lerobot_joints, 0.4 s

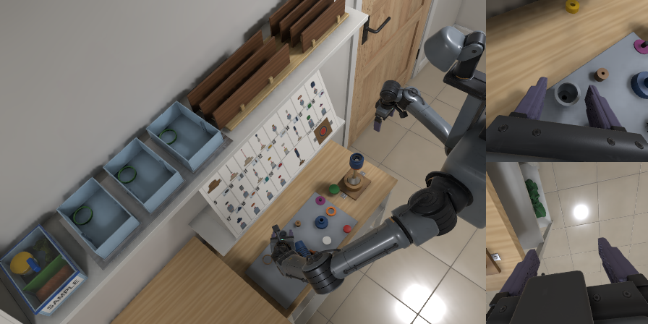R joints 6 -6 15 98 -33 -104 18, 451 -268 123, 0 0 -100, 0 -100 0, 94. L joints 58 65 -119 75 10 21 -113, 476 420 62, 50 -50 -71, -71 -71 0, 60. Torso joints 575. Base. Camera -17 803 1694, 45 -28 -85, -72 -67 -16
{"right_j1.pos": 6.0, "right_j2.pos": -6.3, "right_j3.pos": 14.9, "right_j4.pos": 97.8, "right_j5.pos": -32.8, "right_j6.pos": -104.1, "right_j7.pos": 17.7, "right_grip.pos": 100, "left_j1.pos": 57.6, "left_j2.pos": 64.6, "left_j3.pos": -118.6, "left_j4.pos": 74.6, "left_j5.pos": 9.8, "left_j6.pos": 21.3, "left_j7.pos": -113.4, "left_grip.pos": 64, "t1.pos": 574.8, "forward.pos": 0.0, "left.pos": 0.0, "turn_left.pos": 0.0}

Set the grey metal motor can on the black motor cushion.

{"right_j1.pos": 6.0, "right_j2.pos": -6.3, "right_j3.pos": 15.0, "right_j4.pos": 97.8, "right_j5.pos": -32.8, "right_j6.pos": -104.1, "right_j7.pos": 17.7, "right_grip.pos": 100, "left_j1.pos": 57.1, "left_j2.pos": 63.8, "left_j3.pos": -118.4, "left_j4.pos": 73.9, "left_j5.pos": 10.0, "left_j6.pos": 21.1, "left_j7.pos": -113.1, "left_grip.pos": 21, "t1.pos": 574.8, "forward.pos": 0.0, "left.pos": 0.0, "turn_left.pos": 0.0}
